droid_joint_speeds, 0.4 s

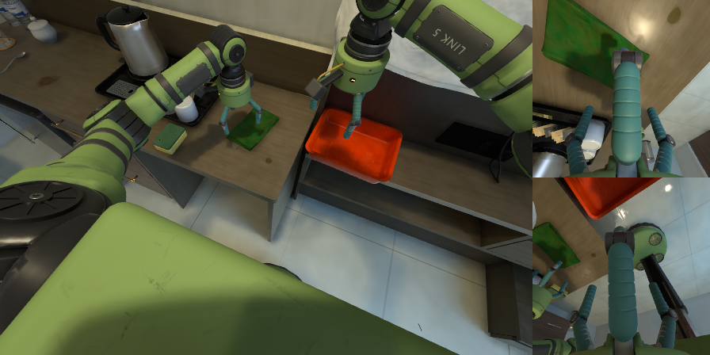R joints 91 7 -78 77 -92 102 -110, 493 23 233, 0 0 -100, 0 -100 0, 102. L joints 50 43 -43 87 60 -103 -13, 515 293 81, 0 0 -100, -67 -74 0, 102. Torso joints 745. Camera 110 26 586, 45 19 -87, 40 -92 0

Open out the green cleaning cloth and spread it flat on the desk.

[0.00, 0.00, 0.00, 0.00, 0.00, 0.00, 0.00, 0.00, -0.17, -0.04, -0.09, -0.09, -0.10, 0.21, -0.11, 0.58, 0.000]
